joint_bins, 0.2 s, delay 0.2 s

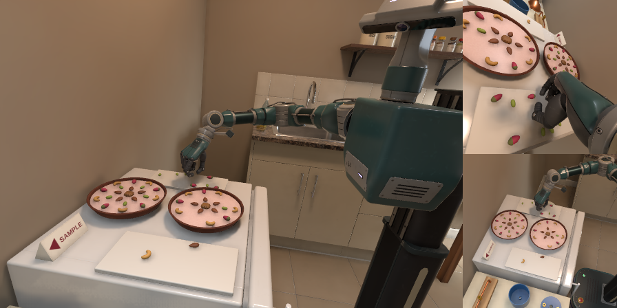R joints 72 60 -79 91 102 -55 -38, 562 -211 50, -1 -1 -100, 48 88 -1, 8, tips 18 31 106, 18 63 108, 6 43 74, -10 40 66, -22 40 59. Torso joints 682. Base. Camera 369 580 432, 8 -94 -33, -99 -11 9

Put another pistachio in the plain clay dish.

127 124 128 107 132 131 124 19 128 128 128 128 128 128 128 128 128 128 128 128 128 128 128 128 128 128 128
